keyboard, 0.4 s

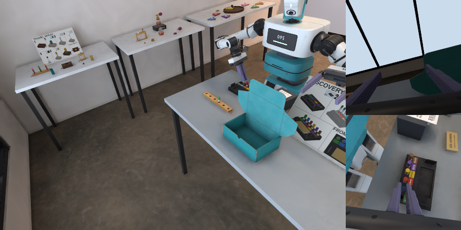R 380 809 1344, 26 90 -35, -80 0 -60, 13. L 518 567 752, -83 23 -51, -49 12 86, 128. Base. Camera 875, -8 61 78, 99 14 0

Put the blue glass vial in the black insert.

R> d2 s1 x13
